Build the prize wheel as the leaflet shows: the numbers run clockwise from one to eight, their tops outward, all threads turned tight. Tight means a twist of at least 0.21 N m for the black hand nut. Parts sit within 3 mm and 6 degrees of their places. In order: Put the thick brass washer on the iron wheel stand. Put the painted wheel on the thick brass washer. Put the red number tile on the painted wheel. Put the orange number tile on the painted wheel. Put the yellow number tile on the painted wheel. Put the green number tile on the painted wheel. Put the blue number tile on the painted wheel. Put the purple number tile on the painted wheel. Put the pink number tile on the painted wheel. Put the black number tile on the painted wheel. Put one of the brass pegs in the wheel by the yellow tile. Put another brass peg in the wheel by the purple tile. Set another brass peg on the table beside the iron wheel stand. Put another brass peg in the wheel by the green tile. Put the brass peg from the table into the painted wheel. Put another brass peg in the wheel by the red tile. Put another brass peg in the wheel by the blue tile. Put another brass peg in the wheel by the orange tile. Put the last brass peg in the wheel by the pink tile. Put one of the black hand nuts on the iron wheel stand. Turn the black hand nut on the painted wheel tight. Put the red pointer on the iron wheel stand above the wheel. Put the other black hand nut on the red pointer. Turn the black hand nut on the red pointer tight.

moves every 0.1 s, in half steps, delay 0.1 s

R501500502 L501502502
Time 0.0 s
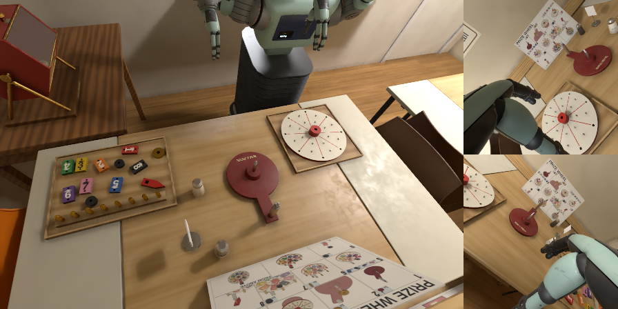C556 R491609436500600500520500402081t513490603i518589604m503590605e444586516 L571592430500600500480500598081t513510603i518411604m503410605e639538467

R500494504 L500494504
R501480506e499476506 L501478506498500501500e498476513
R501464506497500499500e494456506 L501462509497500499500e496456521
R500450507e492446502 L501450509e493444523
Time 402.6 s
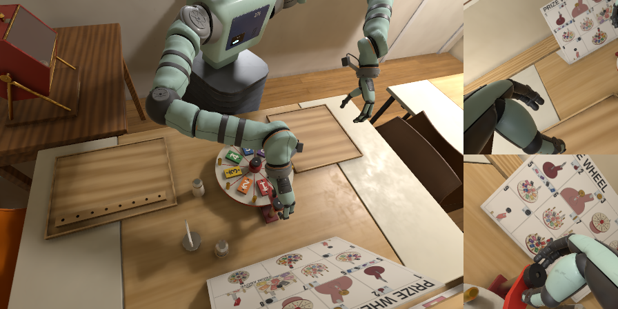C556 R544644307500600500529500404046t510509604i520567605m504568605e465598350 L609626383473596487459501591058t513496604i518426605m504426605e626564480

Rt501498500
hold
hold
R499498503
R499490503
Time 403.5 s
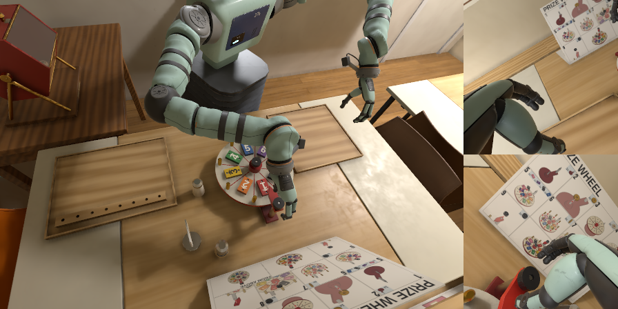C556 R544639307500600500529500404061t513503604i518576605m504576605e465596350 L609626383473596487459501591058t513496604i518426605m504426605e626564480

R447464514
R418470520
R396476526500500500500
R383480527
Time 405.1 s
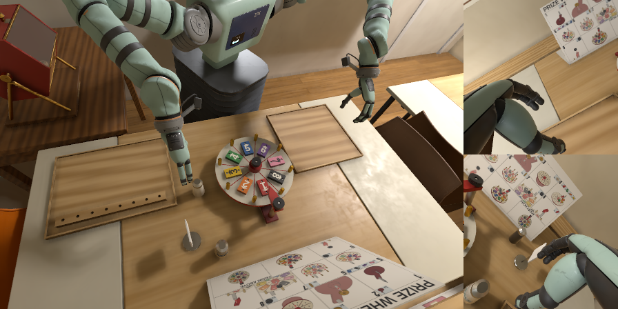C556 R478624322500600500530500405061t513503604i518576605m504576605e420549389 L609627383473596487459501591058t513496604i518426605m504426605e626564480

hold
hold
hold
hold
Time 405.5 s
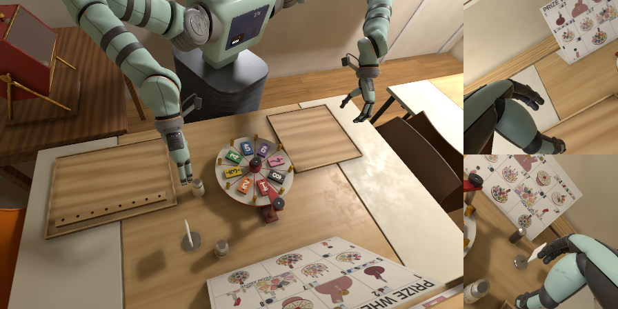C556 R478624322500600500530500405061t513503604i518576605m504576605e420549389 L609626383473596487459501591058t513496604i518426605m504426605e626564480

hold
hold
hold
hold
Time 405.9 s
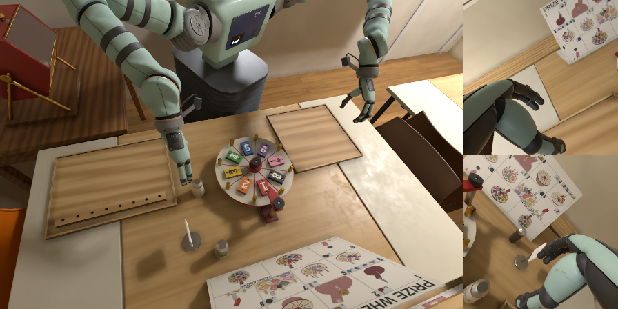C556 R478624322500600500530500405061t513503604i518576605m504576605e420549389 L609626383473596487459501591058t513496604i518426605m504426605e626564480

done
